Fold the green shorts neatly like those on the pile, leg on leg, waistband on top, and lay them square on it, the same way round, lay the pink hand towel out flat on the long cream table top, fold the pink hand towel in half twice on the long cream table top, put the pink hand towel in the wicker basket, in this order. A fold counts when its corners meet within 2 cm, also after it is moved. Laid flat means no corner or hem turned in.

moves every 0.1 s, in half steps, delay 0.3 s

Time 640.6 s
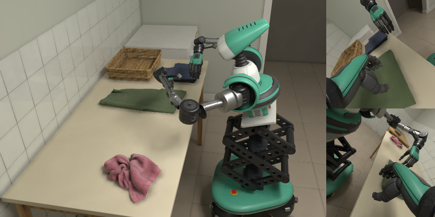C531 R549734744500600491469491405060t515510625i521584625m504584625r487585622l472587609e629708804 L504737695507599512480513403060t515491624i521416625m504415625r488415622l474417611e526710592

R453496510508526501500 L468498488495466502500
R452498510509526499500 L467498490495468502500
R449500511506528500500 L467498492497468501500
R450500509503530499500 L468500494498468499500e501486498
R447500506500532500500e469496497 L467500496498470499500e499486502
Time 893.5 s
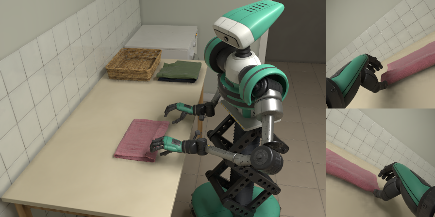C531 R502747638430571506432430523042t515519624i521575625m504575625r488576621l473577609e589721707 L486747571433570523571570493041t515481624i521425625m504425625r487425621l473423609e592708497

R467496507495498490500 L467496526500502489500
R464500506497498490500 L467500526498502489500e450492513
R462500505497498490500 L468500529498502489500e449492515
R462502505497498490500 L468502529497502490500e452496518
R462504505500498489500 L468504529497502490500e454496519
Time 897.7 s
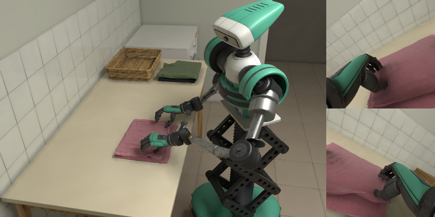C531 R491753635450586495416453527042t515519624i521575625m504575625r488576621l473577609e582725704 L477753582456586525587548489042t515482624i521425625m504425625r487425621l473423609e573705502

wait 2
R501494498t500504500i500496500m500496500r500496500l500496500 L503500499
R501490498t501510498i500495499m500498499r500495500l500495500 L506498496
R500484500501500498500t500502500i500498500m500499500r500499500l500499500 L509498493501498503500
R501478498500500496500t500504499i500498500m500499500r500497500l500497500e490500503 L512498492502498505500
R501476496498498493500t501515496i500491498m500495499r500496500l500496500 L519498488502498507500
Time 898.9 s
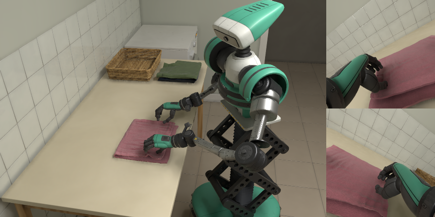C531 R491748634454589494414457527021t516533622i521566624m504570624r488569621l473571609e580726703 L481753579452584526585552492042t515482624i521425625m504425625r487425621l473423609e579706500

R516502474499498487500 L515498489500498506500
R516504474499498487500 L512498490500500506500
R519504473499498487500 L512496490500500506500
R516504474499498487500 L514498490500498506500
R515506476499496485500 L515498489499498508500
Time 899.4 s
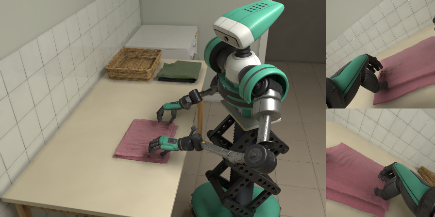C531 R495747628466594492408469525032t515523624i521571626m504571625r488571621l473573609e579730697 L486752575445580525581558493042t515482624i521425625m504425625r487425621l473423609e587707498

R512508479498496482500 L515500489500498511500
R508518486497498484500 L516502487500500511500e519498494
R505526493498500489500 L518502487501500509500
R501526496e497498503 L512502490
R501522498500498496500 L508502495501498503500
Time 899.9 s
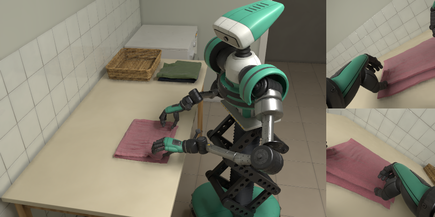C531 R500749621480597490404482523032t515523624i521571626m504571625r488571621l473573609e578734689 L490751572439575524576564494042t515482624i521425625m504425625r487425621l473423609e593707497

R500518500 L505504498501500503500
R500512500 L503502499501500503500
hold
hold
L500500500
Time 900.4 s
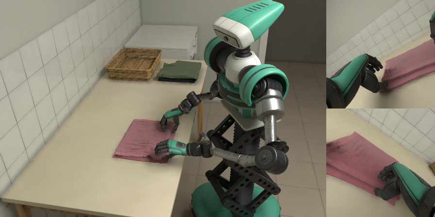C531 R501756620486598489403489522032t515523624i521571626m504571625r488571621l473573609e577734689 L493752569435572525573568495042t515482624i521425625m504425625r487425621l473423609e596707496

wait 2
R500498504499500497500 L497500501499500497500t500496500i500504500m500504500r500504500l500504500
R502498507 L497498503496500492500t501490499m500503500
R501496509501500496500 L498496506495502485500t500499500i500501500r500501500l500501500
R501494513 L498496506494502481500t500494499i500503499m500502499r500501500l500501500
R503494516501500496500 L495496509491502478500t501483496i500510498m500506498
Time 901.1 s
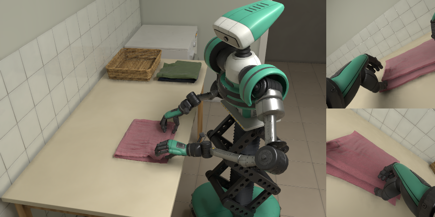C531 R501756620487599489403490522032t515523624i521571626m504571625r488571621l473573609e578734689 L493752569435572524574567494038t515480624i521427625m504427625r487427621l473425609e596707496

R504496518502500494500 L494496511490504475500t500497500i500502500m500501500
R504496518503500493500 L495496513490504470500t500506502i501498501
R502496518503498493500 L494496511490502470500
R501496520502498494500 L495496513492502471500
R501498520502500494500 L495498513492504469500i500499500
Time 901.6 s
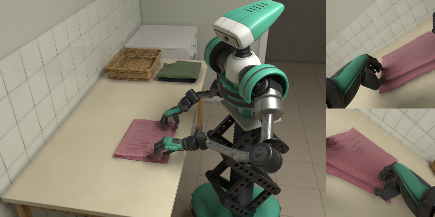C531 R502755625491599490403493522032t515523624i521571626m504571625r488571621l473573609e578733691 L492752571452585520585551488021t516468623i521433624m504431625r487429621l473426609e590703494

R504500518502500494500 L494502515492504469500e444474507
R504502518502500494500 L494506515492502471500
R504504518503500493500 L492508514492500471500
R501502520502500494500 L494510517492502471500
R503504516501500496500 L494510515493502474500
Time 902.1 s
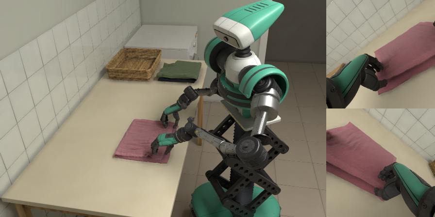C531 R503755630497600492402499521032t515523624i521571626m504571625r488571621l473573609e578732694 L492753575477597513595525481033t515477625i521429625m504430625r487429621l473427609e577696495

R501504513501500496500 L496508511493502478500
R501504509501500496500 L496508509496500483500
R500502506 L497506507498500489500
R500502504501500498500 L499502504
L500500500498500499500
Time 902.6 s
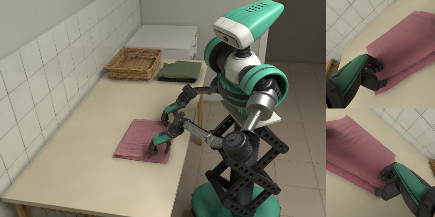C531 R503756634502600494402503521032t515523624i521571626m504571625r488571621l473573609e579731696 L491755578501600505598501479033t515477625i521429625m504430625r487429621l473427609e564693500

hold
L500498500500500500500
hold
hold
L501500498
R501500498499500502500 L503502499
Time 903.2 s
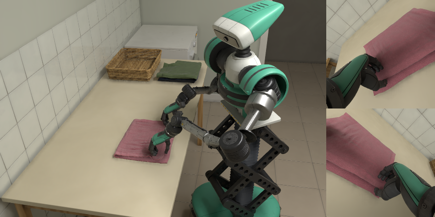C531 R503756635503600494402504521032t515523624i521571626m504571625r488571621l473573609e579730696 L491756579504600504598497479033t515477625i521429625m504430625r487429621l473427609e562693502

hold
R500500500501500503500 L504502500499500502500
R500500500501498503500 L504502500501500503500
R500502500500498504500 L504502500
L503500499
L503500499
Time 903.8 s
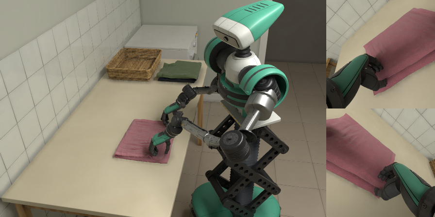C531 R503756635501600494402503521032t515523624i521571626m504571625r488571621l473573609e579730696 L491756579504600504598497479033t515477625i521429625m504430625r487429621l473427609e562693501

R501500498
hold
hold
hold
L500500500
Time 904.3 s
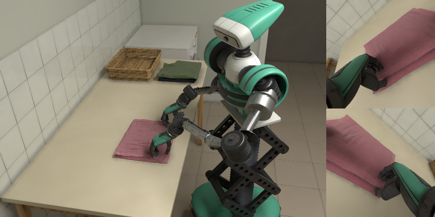C531 R503757634499600494402501520032t515523624i521571626m504571625r488571621l473573609e580730697 L492757578503600505598498479033t515477625i521429625m504429625r487429621l473427609e563694501

R500502500 L500502500
L500504500
R502502501 L500504500
R502504501 L502504501
Rm499501500 L502504501m500499500
R500502500
L500504500
hold
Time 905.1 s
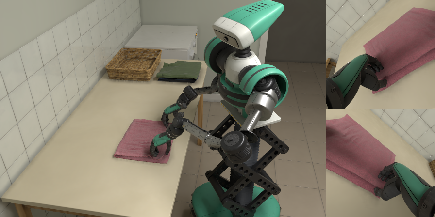C531 R503757634499600494402500520032t515523624i521571626m504571625r488571621l473573609e580730697 L492757578503600505598498479033t515477625i521429625m504429625r487429621l473427609e563694501

R500502500i500500499
Rm500501500 Li499500501m499499501
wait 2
Lm500499501
hold
R497502501t500503500i500497500m500496500r500495500l500495500 L498504499t500494499i501507499m501505500r500505500l500504500
R496502500 L496504500
R493502502t500503501i500497501m500496501l500495500 L496504500t500494500i500507500m500505500r500505500l500504500
R493500502t500503501i500497501m500496501r500495500l500495500 L496502500i500505500m500504500r500505500l500505500
R493500502t499503500i500496500m500496500l500495500 L494502500t500497500i500505500m500504500r500505500l500505500
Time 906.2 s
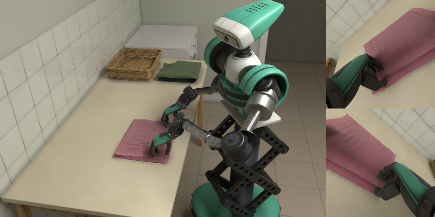C531 R503757634499600494402500520032t515524624i521571625m504570625r488570621l473572609e580730697 L492758579503600505598498479031t515476625i521430626m504430625r487430621l473427610e563694501

R493502502t499505500i500495500m500495500r500496500l500495500 L494504500t500496500i500507500m500504501r500505500l500506500
R493502502t500505500i500495500m500495500r500495500l500495500 L494504500t500495500m500504501r500505500l500506500
R493502502t500505500i500496500r500495500l500495500 L494504500i500507499m500504500r500505500l500506500
R493502502t500505500i500495500m500496500r500496500l500494500 L494504500t500495500i500507499m500505500r500505500l500506500
R493502502t500505500i500495500m500496500r500495500l500494500 L494504500t500494499i500507499m500505500r500505500l500506500
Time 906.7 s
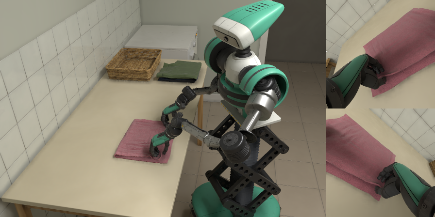C531 R502757635499600495402501520019t515529624i521564625m504563625r488563621l472563609e579730697 L490758579503600505598498479015t515469624i521439626m504439625r487438621l472435610e562694502

R494502500t500506499i500495500m500496500r500495500l500494500 L494504500t500493499i500506499m500504500r500505500l500506500
Rt500507499i500495500m500496500r500495500l500494500 Lt500497499i500506499m500505500r500505500l500506500
Ri500495500m500496501r500495500l500494500 L498502499i500505499m500505500r500505500l501506499
Rt499505500i500494500m500496501r500495500 Li500505499m500505500r500505500
R500504500t499504500i500493499m500495500r500495500 Lm500506499r500504500
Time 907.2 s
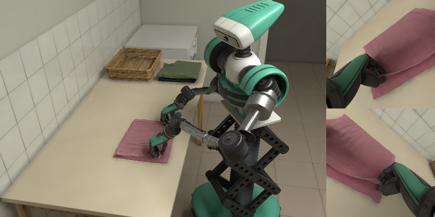C531 R500757635499600495402500520006t516535625i521556625m504556625r488555622l472555609e578730697 L489758579503600505598498479005t514467625i521447626m504445625r487446622l472445610e561694503

Rt499501499i500493498m500493499r500496500 L501504498t502487497i499504498m500503498l500501500
Rt500512496i499492497m500496498 Lt504471490i498512495m500507496
Rt502529489i498485494m501493496 Lt506458479i497519490m501510494
Rt504543479i498479490m501490494 Lt507457476i497523488m501510494
R500502500t505545475i498476488m501489494 Lm501510494
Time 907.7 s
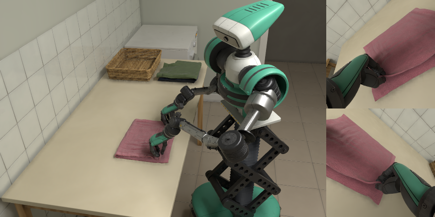C531 R499757635499600495402500520000t516535626i521551626m504550626r488548622l472549609e578730697 L488758579503600505598498479001t514466625i521451625m504450625r487453622l473451609e561694503

Rt506544474
Rt505543475i498474487 Lt505462478
Rt505543475i497475487
Rm503490495
R500500500499502502500 L501502498499500502500
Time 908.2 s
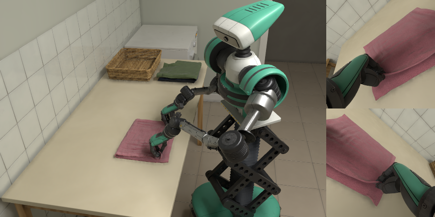C531 R500757635499600495402501520000t516540625i522551626m502548624r488546621l472549609e578730697 L489758579503600505598498479000t516460623i521450625m502452624r487453622l473451609e561694503

R501498498500502504500 L501498498500500504500
R503494499502500507500 L501494498501498509500
R503490499502500511500 L501490498501498513500
R503484499503502516500 L503484499503500516500m503509496
R503480497505502521500 L503480497503500520500
R503480497504502523500 L503480497504498523500
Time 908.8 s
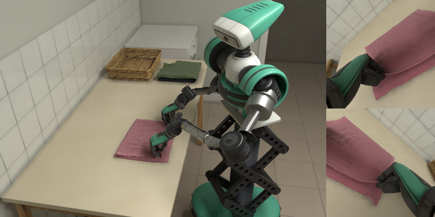C531 R500757635495600495402497521000t516541625i521551626m502548624r488547622l472549609e579730697 L489757579498600506598503479000t516459623i521450626m502453623r487453622l473451609e562695502

R503482497504502523500 L505482498506498524500i497524487
R503482497505502521500 L505482498506500524500
R506484496505500521500 L504484495504498523500
R506488496504502523500 L503488497504498523500
R503490497504502523500 L505492498504500523500
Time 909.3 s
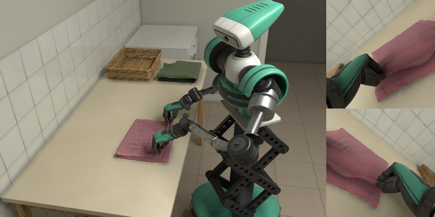C531 R500752635476597500405477522000t516541625i521551626m502548625r488547622l472549609e582728699 L489752579479597510595523481000t516459623i521450625m503454624r487453622l473451609e569697499

R505494498505502521500 L506494496504500523500
R506498496505502521500 L506498496504498523500
R508502495504502523500 L508500495504498523500
R512502490504500523500 L512502490504498523500e536512496
R518504487505500521500 L517504489505500521500
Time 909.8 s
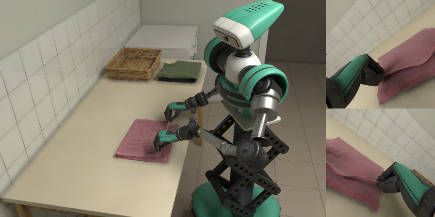C531 R500749634457590504412457522000t515541625i521551626m502548625r488547622l472549609e585727701 L489749578459590514589543483000t517458623i522449626m503454624r487453622l473451609e578701497

R519504488505502521500 L521506489505500521500
R521506491504502518500e503502499 L521508489503498520500
R521508491504502517500 L521508491502498518500
R517512494503500516500 L519512494503500516500
R517516496501500513500 L518516498504500512500
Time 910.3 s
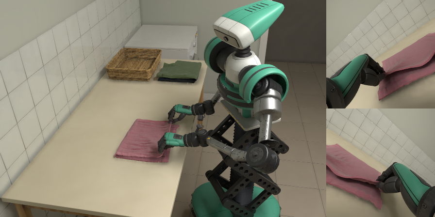C531 R504749631440579509423439520000t515542625i521551626m502548625r488547622l472549609e588726700 L493749575441579517578561487000t517458623i522449626m503454624r487453622l473451609e588704496

R517518496501500509500 L516516497503500510500
R512514496502500507500m503489494 L511514498501500509500
R507512498502500505500 L507512498
R504508500 L504510500501500503500
R503506499499500502500m501488493 L503506499501500503500
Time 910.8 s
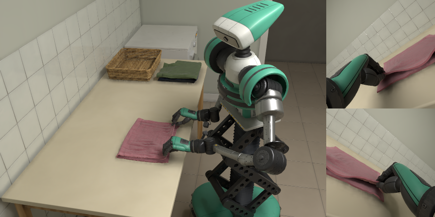C531 R508752630431571511431430519000t515542624i521551626m502548625r488547622l472549609e589726700 L497753574432571518570570489000t517458623i522449626m503454624r487453622l473451609e594708497

hold
hold
hold
hold
R502500501 L502498501
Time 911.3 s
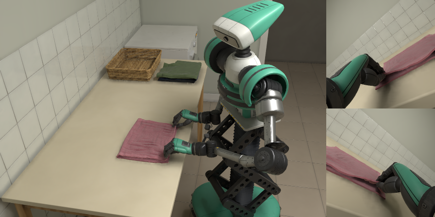C531 R509754629429570511433428519000t516542624i521551626m503549626r488547622l472549609e589727700 L498754574430569519569572489000t517458623i522449626m503454624r487453622l473451609e596709497

L503498499
R504498500 L505500498
R504498500502502501500 L505500498
R507500498 L507498498
R507500498
L504500500
R503498499
hold
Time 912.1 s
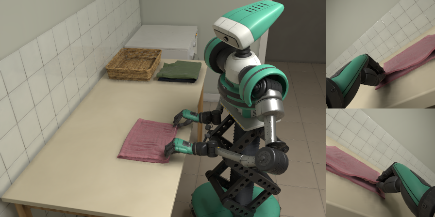C531 R510754629429569512433428519000t516542624i521551626m503549626r488547622l472549609e590727699 L499754573430569519569572489000t517458623i522449626m503454624r487453622l473451609e597708497

hold
hold
Rt505537479i497477489m502491494r500502500l500502500 Lt503468482i497521490m502506496r500498500l499498501
Rt502516492i499493496m501503498r499511501l499510501 Lt501486493i499503498m501496499r500492501l498492501
Rt500491499i499512499m500515500r500516501l498519501 Lt499510500i500488500m500484501r500482501l499482501
R500500500t499481500i499517500m500518500r500518501l500517500 Lt498519501i500483500m501482501r500481500l500480500
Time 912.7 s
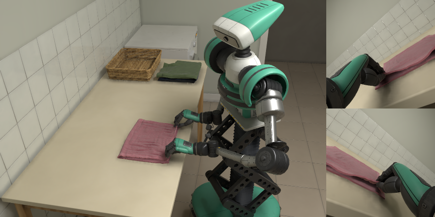C531 R511754629429569512433428519000t516542624i522551626m504549626r488547622l472549609e590727699 L500754573430569519569572489000t517458623i522449626m503453624r487453622l472451609e597708497

Rt500478501i499518499m500520501r501511499l502513499 Lt498522502i499481499m501483500r501486500l501488499
Ri499513499m500515500r500508499l502507499 Lt499514501i499489499m501489500r500492499l501493499
Rt500496500i499508498m500510499 Lt500504501i500497500m501494501l501496499
Rm500505500 Lm500498501l501497500
Rt500505500i500503500m500504500
